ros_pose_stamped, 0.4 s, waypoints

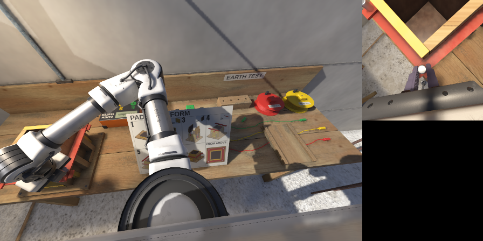R 425 412 151, 19 32 -93, 87 -50 0, 19. Base. Camera 244 -9 647, 60 -7 -80, -11 -99 0
pose: {position: {x: 0.4253, y: 0.4124, z: 0.1514}, orientation: {x: -0.850, y: -0.492, z: -0.162, w: 0.092}}
gripper: {position: 0.0187}
base: {forward: 0.0000, left: 0.0000, turn_left: 0.000}

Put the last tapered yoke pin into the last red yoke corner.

pose: {position: {x: 0.4254, y: 0.4134, z: 0.1454}, orientation: {x: -0.851, y: -0.491, z: -0.163, w: 0.093}}
gripper: {position: 0.0587}
